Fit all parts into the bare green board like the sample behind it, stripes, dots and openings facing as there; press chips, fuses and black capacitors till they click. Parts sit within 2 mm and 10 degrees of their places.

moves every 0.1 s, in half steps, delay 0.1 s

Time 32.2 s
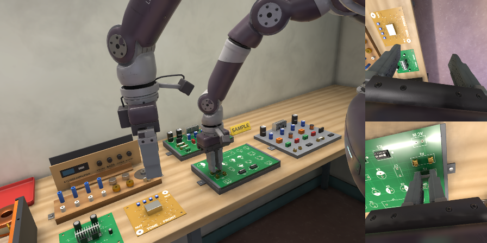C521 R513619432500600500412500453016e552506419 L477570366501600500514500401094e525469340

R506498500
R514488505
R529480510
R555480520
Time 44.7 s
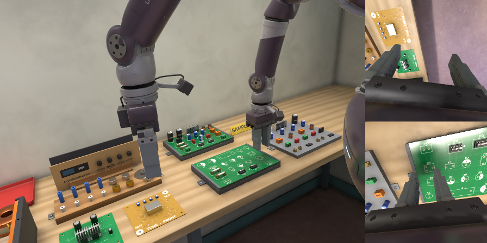C521 R560612453499600500412499453031e579490436 L477570366501600500514500401094e525469339

R599500561
R595502559
R587506553
R574512543
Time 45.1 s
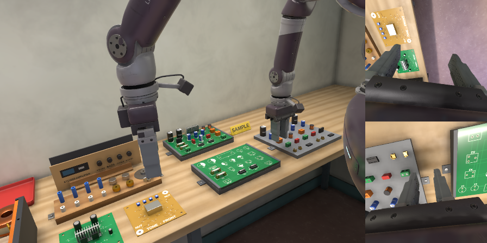C521 R580613465499600500412499453031e591490445 L477570367501600500514500401094e525469339

R548528528
R525544514
R510544504
R503534500
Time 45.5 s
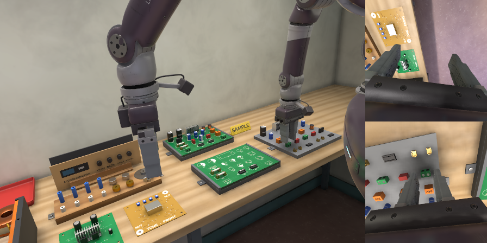C521 R586621469500600500412500453031e594497450 L477570367501600500514500401094e525469339

R501518499
R501506499
hold
hold
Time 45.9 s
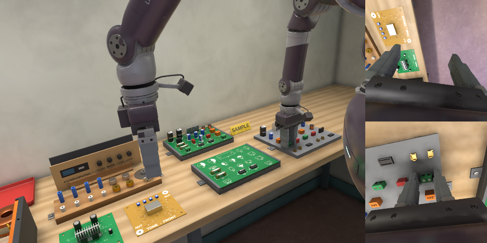C521 R586623469500600500412500453031e594499451 L477570367501600500514500401094e525469339

hold
hold
hold
R500496497
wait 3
